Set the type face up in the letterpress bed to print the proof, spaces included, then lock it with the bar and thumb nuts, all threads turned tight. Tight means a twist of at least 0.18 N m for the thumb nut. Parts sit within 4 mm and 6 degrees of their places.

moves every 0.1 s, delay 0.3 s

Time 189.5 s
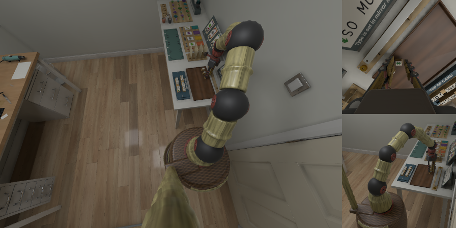C569 R577705420500600499439499421031e559570339

R498498499
hold
R498498498
hold
hold
hold
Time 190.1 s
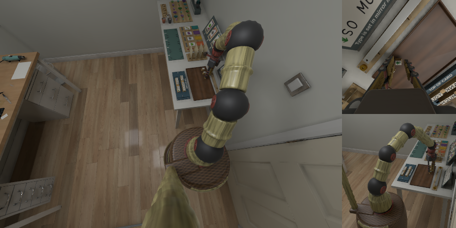C569 R576704420500600499439500421031e558569339

R500503499
R500509500
R499511500
R498509500
R497507499
R496506500
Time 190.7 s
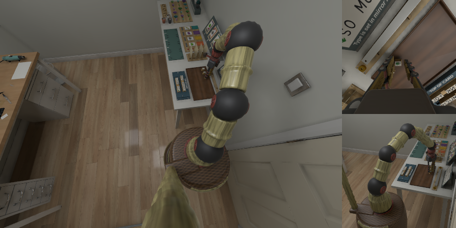C569 R576707420500600499439499421031e559571340

hold
hold
hold
hold
R499499499500501500485
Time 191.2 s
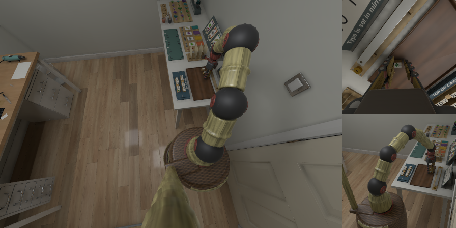C569 R575711421500600499439499421031e558573342

R499499499e500500506
Re500499506
hold
hold
hold
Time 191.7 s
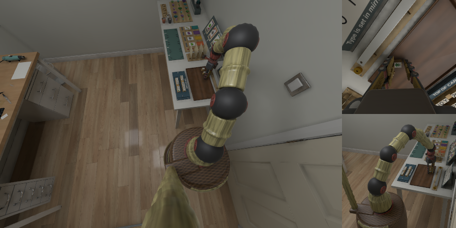C569 R575711421500600500438500421031e559573342

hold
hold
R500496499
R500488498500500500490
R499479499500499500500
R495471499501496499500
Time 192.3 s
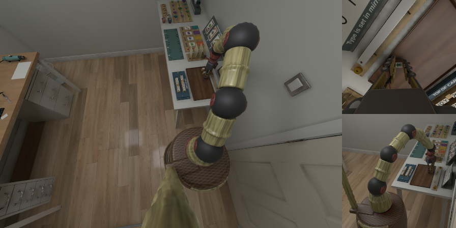C569 R575711421500600499438499421022e559573343

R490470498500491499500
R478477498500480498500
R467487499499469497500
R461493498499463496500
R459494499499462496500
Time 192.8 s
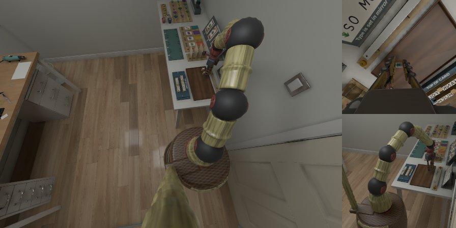C569 R573701421501600500444501417022e556566338

R459495498498462496500
R460496497497461496500
R460497498497461496500
R460497499497462496500
R459498498496462496500
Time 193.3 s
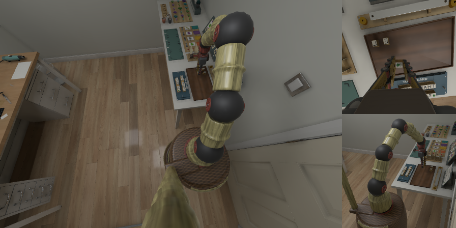C569 R554697420508600501507500400021e544562337

R459499498495462496500
R460501499495462496500
R461501499494462496500
R461501498494463496500
R463502498494465496500
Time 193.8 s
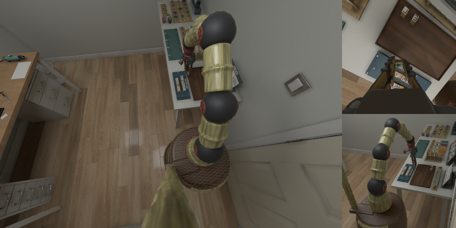C569 R532696420515599502572490431021e531562336

R469503498495470497500
R476503499496476498500
R483504499496483499500
R490506499497489499500
R496504499499494500500
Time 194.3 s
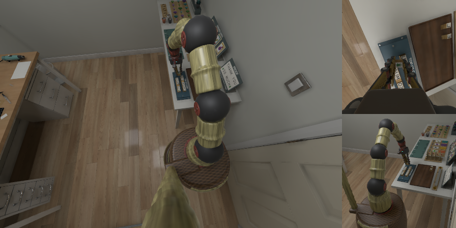C569 R512698419521598503597479492021e519565337

hold
hold
hold
hold
hold
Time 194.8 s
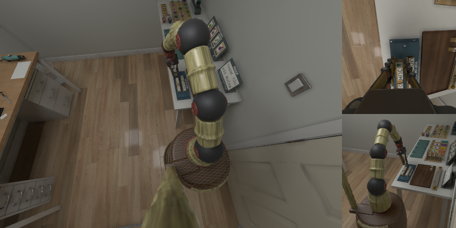C569 R506701419522597503597478512021e516567338

R502499499
hold
hold
R502498500500500499500
hold
R501501499
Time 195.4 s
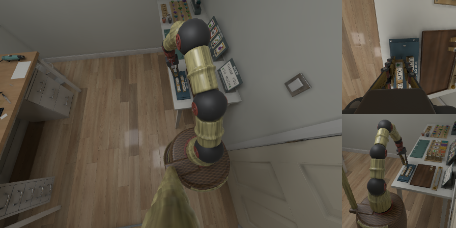C569 R506701419522598503597478512021e516567338

R502505497
R503508497
R503508498
R502507499
R503504499
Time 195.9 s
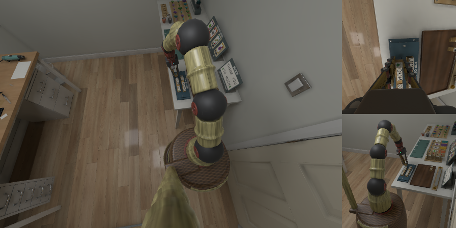C569 R507702419523597503597477512021e515568338

R503503499
R502502499
R501502498500500502500
R501502499499500506500
R503502499499500510500
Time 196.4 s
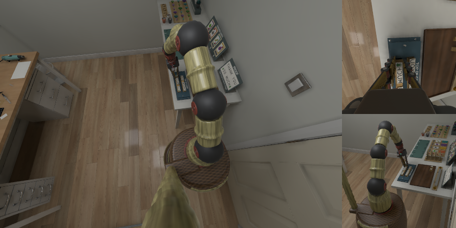C569 R508706418523597503597477512021e516569340

R504502499499500512500
R504501499499500512500
R504502499499500510500
R503503499499500506500
hold
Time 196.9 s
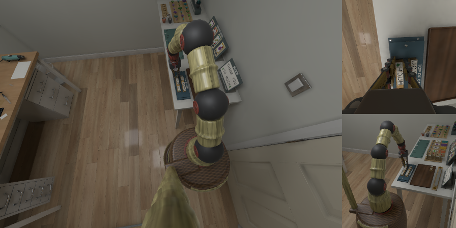C569 R508708418510599502599489512021e520569340

R502500499
R502499499500500500500
hold
hold
R502499499500500499512
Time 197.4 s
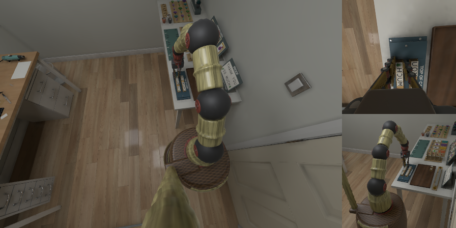C569 R509709419500600500599500512021e524569341

hold
hold
hold
hold
R501499499
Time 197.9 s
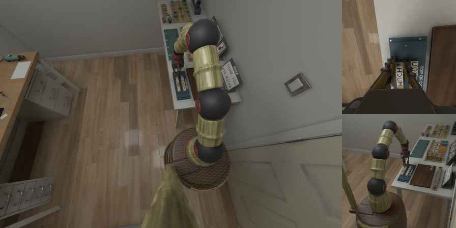C569 R509709419500600500599500512021e524569341

hold
hold
R500494499
R501486499
R508480497
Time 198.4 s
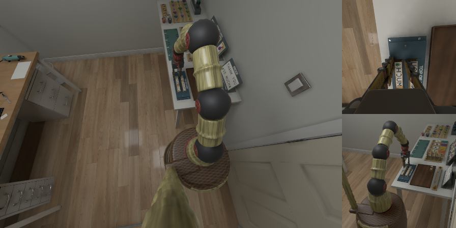C569 R509710418500600500599500512033e524569341

R519480492
R532484487
R543491484
R549495483
R550496482
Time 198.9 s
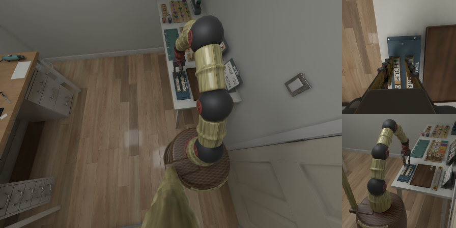C569 R513703417501600500599499512033e527564338

R549496482
R548497481
R548497481
R549497481
R549498482
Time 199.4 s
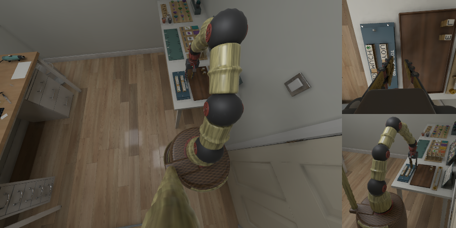C569 R537700408500600501599500512033e539558332

R548499481
R548500481
R548501481
R548500482
R548500482
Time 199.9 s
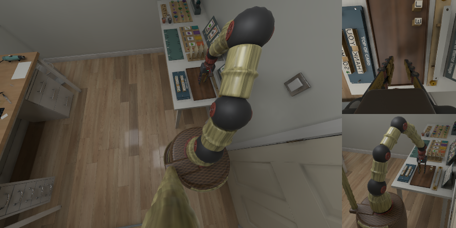C569 R564700399499600501599500512033e552554326

R546501482
R541502483
R533502487
R524502490
R517504493
